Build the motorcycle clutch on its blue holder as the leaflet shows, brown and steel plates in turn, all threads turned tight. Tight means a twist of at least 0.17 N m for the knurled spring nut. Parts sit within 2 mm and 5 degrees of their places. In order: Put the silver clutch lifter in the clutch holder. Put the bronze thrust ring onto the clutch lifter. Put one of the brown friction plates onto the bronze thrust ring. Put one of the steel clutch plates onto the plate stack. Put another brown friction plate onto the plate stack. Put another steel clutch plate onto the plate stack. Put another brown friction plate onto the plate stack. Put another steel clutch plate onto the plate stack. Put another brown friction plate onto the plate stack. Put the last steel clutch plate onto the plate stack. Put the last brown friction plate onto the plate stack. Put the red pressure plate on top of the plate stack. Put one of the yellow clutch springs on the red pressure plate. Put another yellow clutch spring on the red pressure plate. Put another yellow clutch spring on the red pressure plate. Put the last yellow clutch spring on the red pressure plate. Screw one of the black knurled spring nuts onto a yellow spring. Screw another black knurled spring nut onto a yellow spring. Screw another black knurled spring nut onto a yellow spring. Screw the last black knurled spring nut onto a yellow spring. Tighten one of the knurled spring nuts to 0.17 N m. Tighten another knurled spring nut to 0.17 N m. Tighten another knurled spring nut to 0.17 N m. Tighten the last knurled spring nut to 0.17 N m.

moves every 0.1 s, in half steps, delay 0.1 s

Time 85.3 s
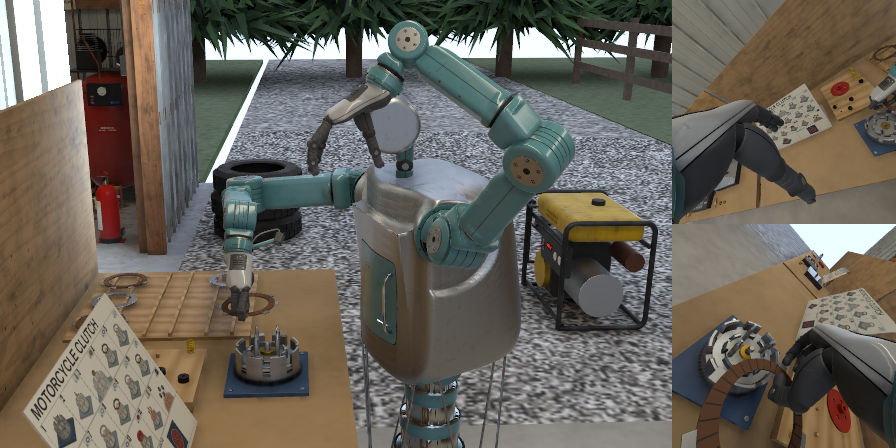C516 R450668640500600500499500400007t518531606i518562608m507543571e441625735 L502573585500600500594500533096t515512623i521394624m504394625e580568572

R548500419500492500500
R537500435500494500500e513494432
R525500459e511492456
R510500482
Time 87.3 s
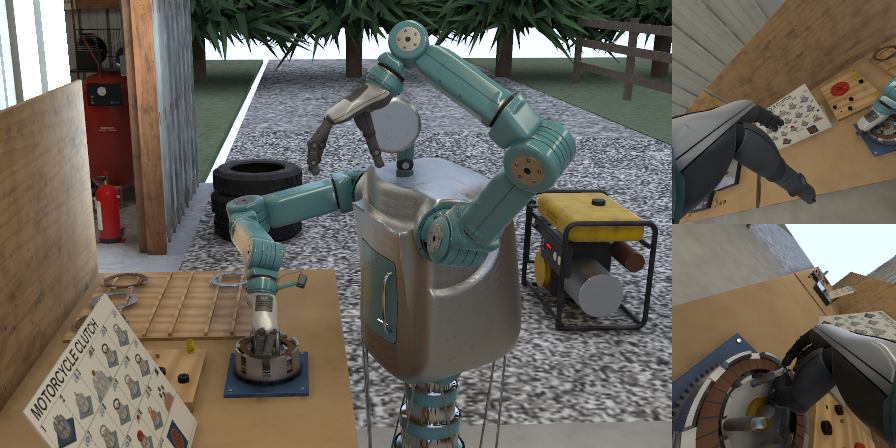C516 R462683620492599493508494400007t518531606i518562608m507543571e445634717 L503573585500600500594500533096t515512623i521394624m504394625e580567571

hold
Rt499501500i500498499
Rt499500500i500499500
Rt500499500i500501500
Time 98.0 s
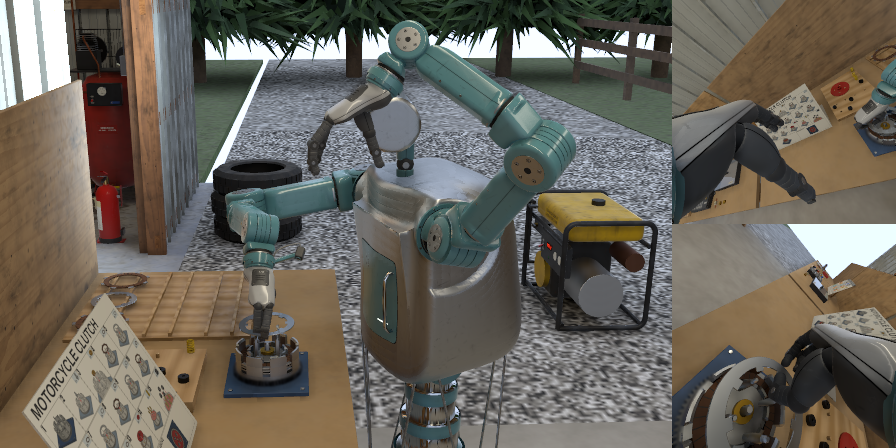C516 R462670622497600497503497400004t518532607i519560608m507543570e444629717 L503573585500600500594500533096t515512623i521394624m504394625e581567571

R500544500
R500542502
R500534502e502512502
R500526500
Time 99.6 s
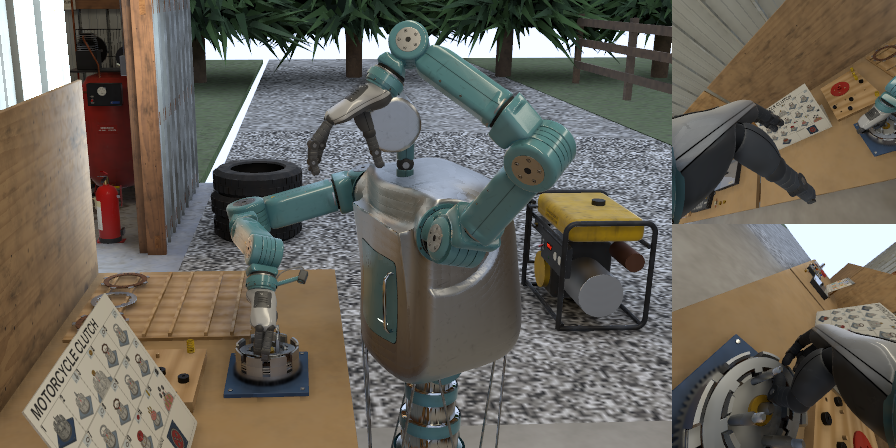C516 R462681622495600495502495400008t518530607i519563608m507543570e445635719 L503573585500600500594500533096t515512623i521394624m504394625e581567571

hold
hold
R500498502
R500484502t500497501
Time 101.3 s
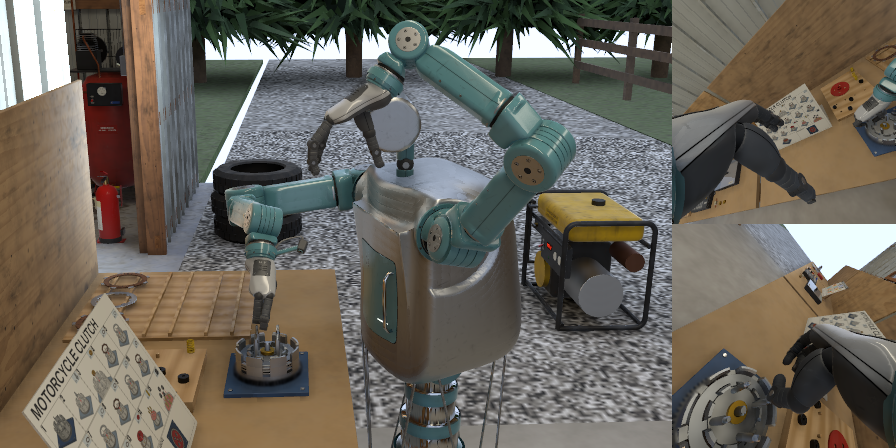C516 R462665622495600495502495400010t518529606i518565608m507543574e443627718 L503573585500600500594500533096t515512623i521394624m504394625e581567571

B497493519
B495488534
B494484547
B493480557
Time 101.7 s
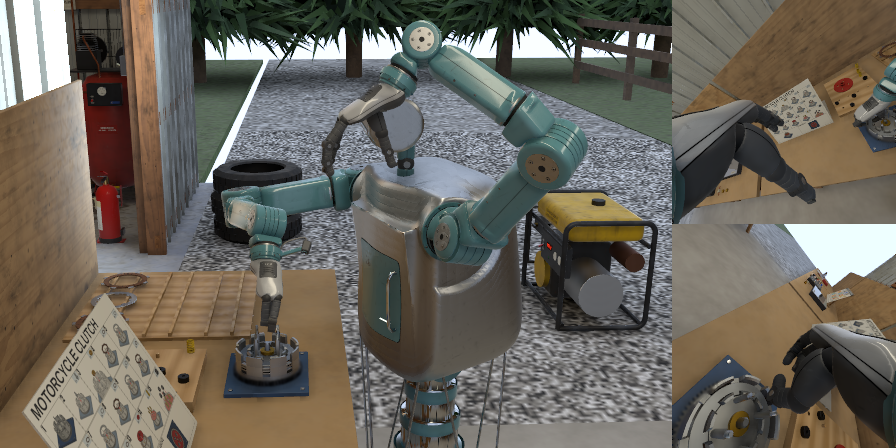C516 R467665619495600494509495401010t518529606i518565608m507543574e442627715 L510573585500600500592500540096t515512623i521394624m504394625e587567576

B491478565
B491476570
B491475573
B491475572
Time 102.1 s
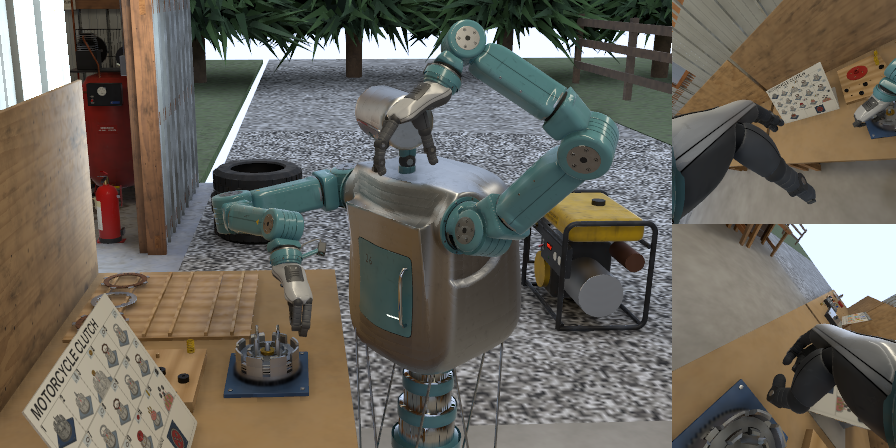C516 R481665614496600494529495404010t518529606i518565608m507543574e438627703 L531573589500600500582500557096t515512623i521394624m504394625e607567594

B491476569
B492478563
B493481555
B494485544
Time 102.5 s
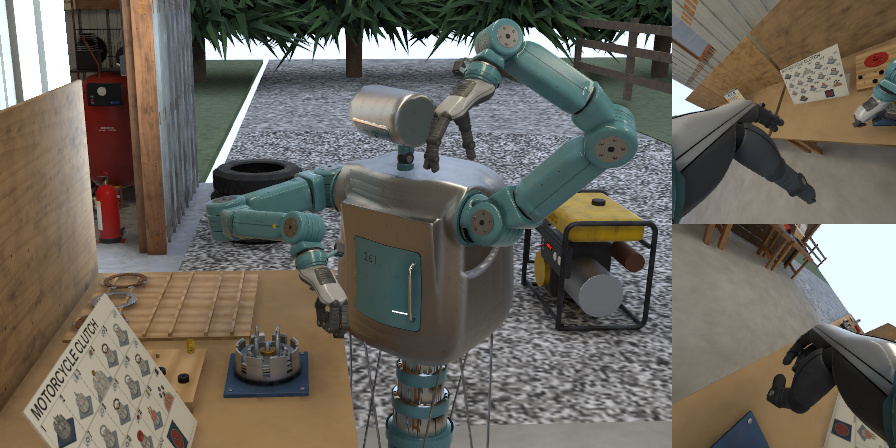C516 R497665611498600493548495412010t518529606i518565608m507543574e436627689 L550573597500600500569500573096t515512623i521394624m504394625e624567618

B496490531
B498495517
hold
hold
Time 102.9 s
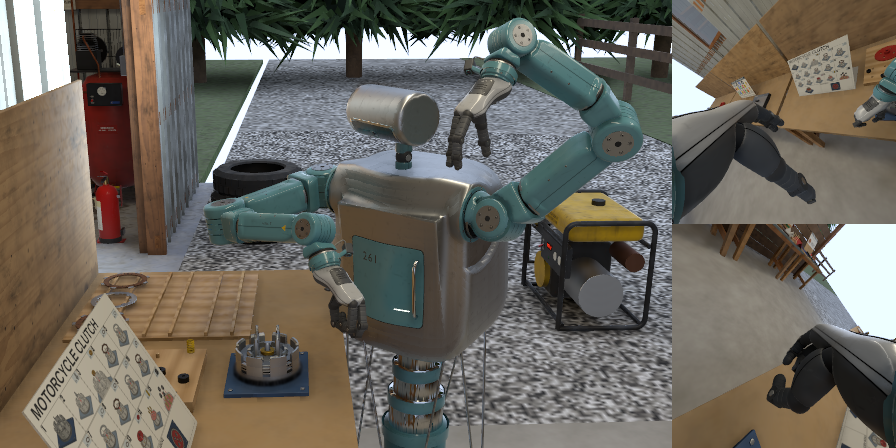C516 R503665611498600493555495417010t518529606i518565608m507543574e437627682 L558573602500600500562500578096t515512623i521394624m504394625e631567631

hold
hold
R471498515500502500500t499498500i499502499
R438496529500506500500t499496500i499504499
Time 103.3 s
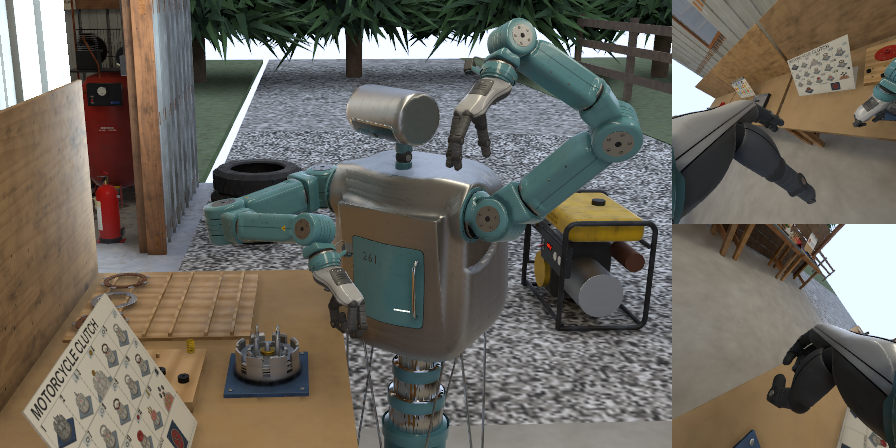C516 R503665611498600493555495416010t518529606i518565608m507543574e437627682 L557573601500600500563500578096t515512623i521394624m504394625e631567631

R413494541501508498500
R403492546501510498500i500502500
R400492547501510498500
R397496547500510500500e453496589
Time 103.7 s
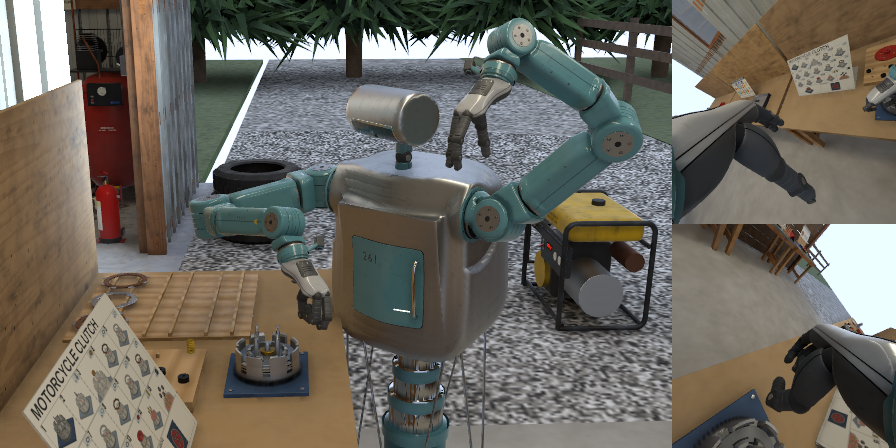C516 R484663620499600493549494413015t517525606i517568607m507543574e426627695 L557573601500600500563500578096t515512623i521394624m504394625e631567631

R397500547500510500500e458494592
R397502547500510500500
R397504547501510498500
R399508548501510498500
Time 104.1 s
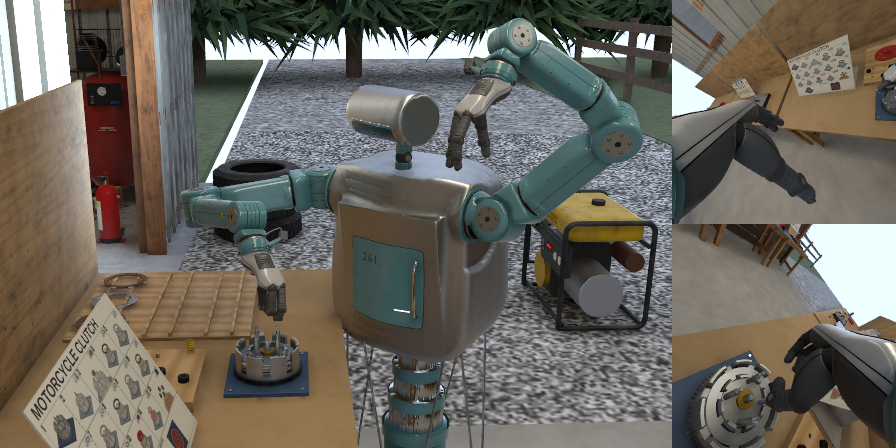C516 R462663630499600492542494410015t517525606i517568607m507543574e418627715 L557573601500600500563500578096t515512623i521394624m504394625e631567631

R399512548501510498500
R398514546501510498500
R398516546500510500500
R400520547500510500500e501496568
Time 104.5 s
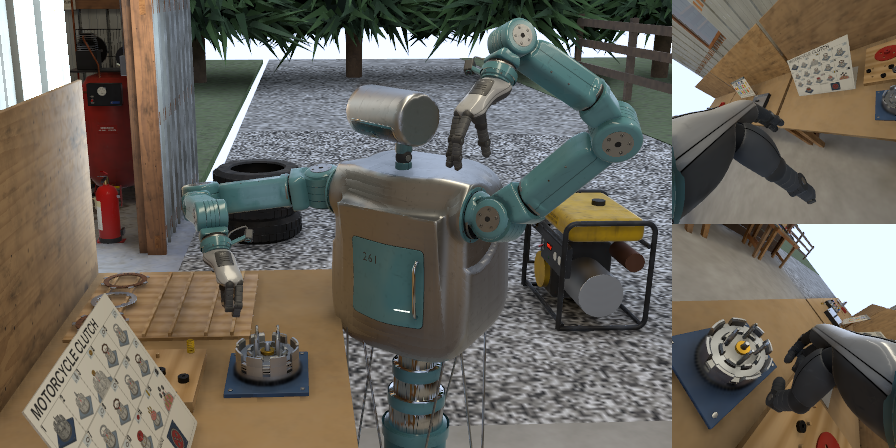C516 R441666640500600492536493407015t517525606i517568607m507543574e415628733 L557573601500600500563500578096t515512623i521394624m504394625e631567631

R400520547500510500500e504494560
R400520547501510498500e505496551
R400522547501510498500
R398522546500510500500
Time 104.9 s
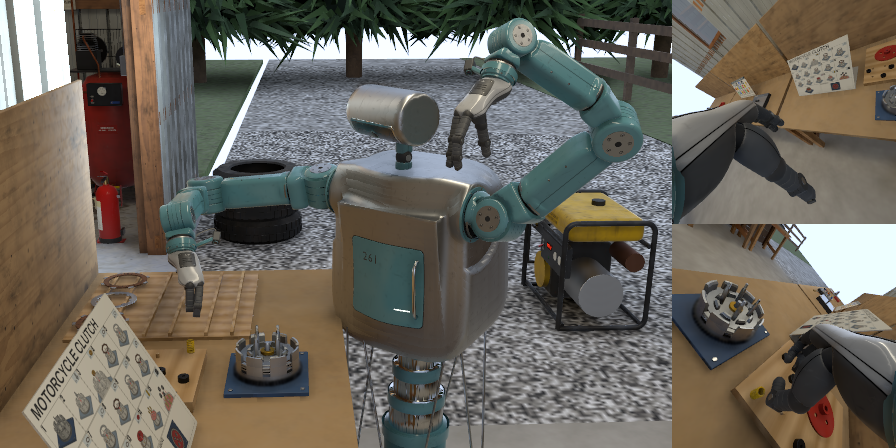C516 R419670650500600493529493404015t517525606i517568607m507543574e415627746 L557573601500600500563500578096t515512623i521394624m504394625e631567631

R400520547500510500500
R400520547500510500500
R400522547500510500500
R400520547500510500500
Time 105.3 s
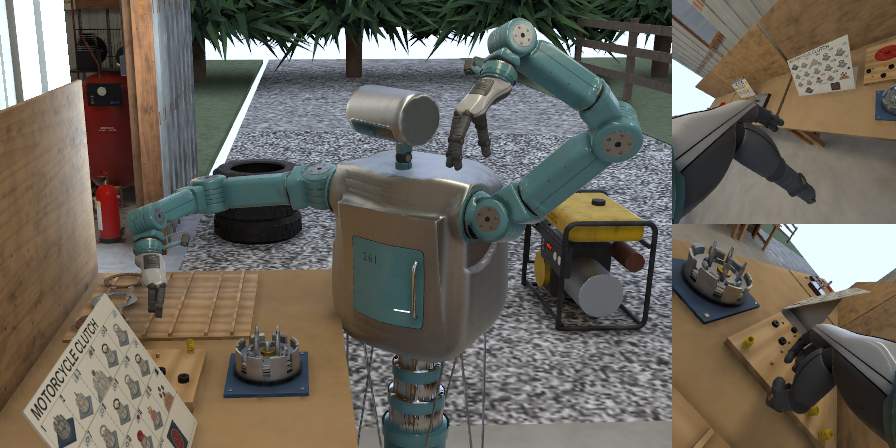C516 R398674660500600492522492403015t517525606i517568607m507543574e417628752 L557573601500600500563500578096t515512623i521394624m504394625e631567631

R400520547500510500500
R400520547501510498500
R400522547501510498500e495502471
R401522545500510500500
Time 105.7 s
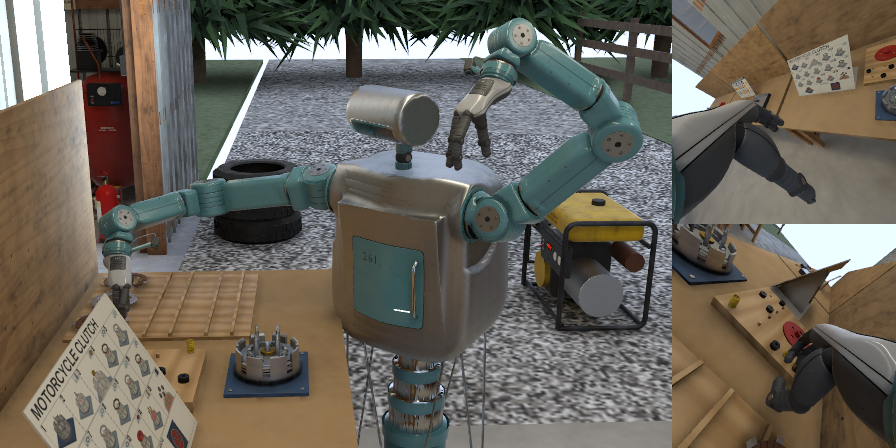C516 R377679670501600492515492401015t517525606i517568607m507543574e417630751 L557573601500600500563500578096t515512623i521394624m504394625e631567631

R409518541502510501500
R428516534502508501500
R456508519
hold
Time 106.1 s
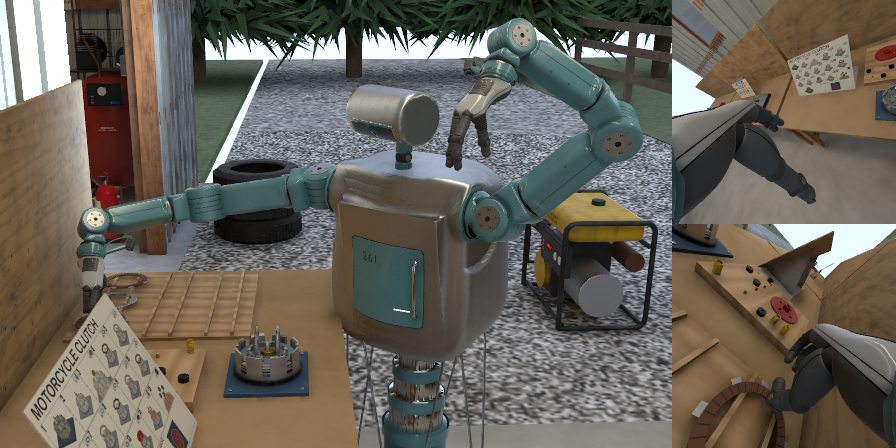C516 R359682678501600492509492401015t517525606i517568607m507543574e415631740 L557573601500600500563500578096t515512623i521394624m504394625e631567631

hold
hold
R500522507
R501542510
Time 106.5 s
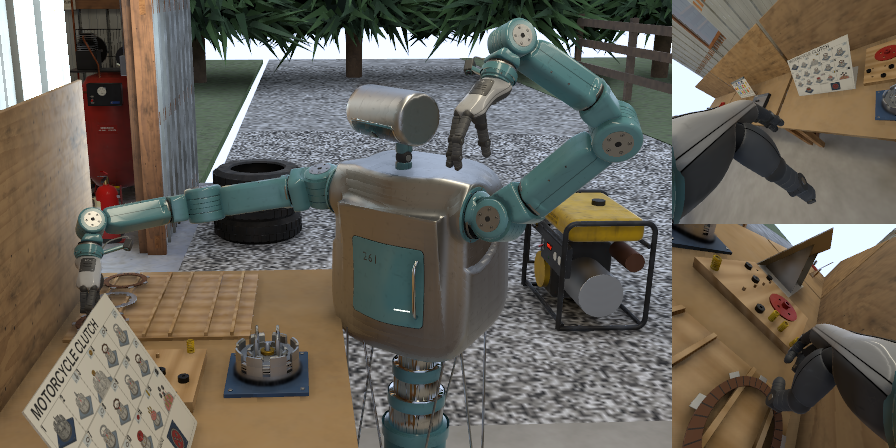C516 R359683678500600492509492401015t517525606i517568607m507543574e415631738 L557573601500600500563500578096t515512623i521394624m504394625e631567631

R502548508
R501540503
R500532500
R500522500
